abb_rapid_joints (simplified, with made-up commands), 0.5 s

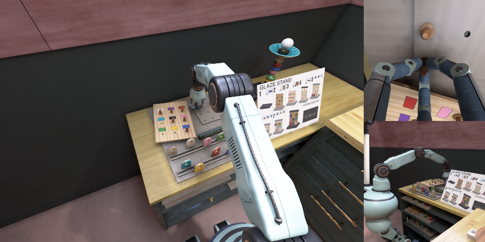R joints 13 58 52 0 56 -168, 658 -169 38, 9 -5 -99, -90 43 -11, 7, tips 0 -12 146, 9 6 146, -10 6 146. Torso joints 270. Base. Camera 45 180 697, 61 -25 -75, -38 -92 0
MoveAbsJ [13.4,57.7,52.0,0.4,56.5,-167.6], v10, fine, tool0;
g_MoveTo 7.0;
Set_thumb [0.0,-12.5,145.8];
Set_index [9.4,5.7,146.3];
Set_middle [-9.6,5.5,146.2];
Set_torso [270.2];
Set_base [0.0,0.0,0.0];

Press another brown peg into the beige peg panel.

MoveAbsJ [13.4,57.3,52.1,0.4,56.9,-167.6], v20, fine, tool0;
g_MoveTo 0.0;
Set_thumb [0.0,-10.5,144.9];
Set_index [6.4,3.7,144.3];
Set_middle [-6.6,3.5,144.3];
Set_base [0.0,-0.1,0.0];
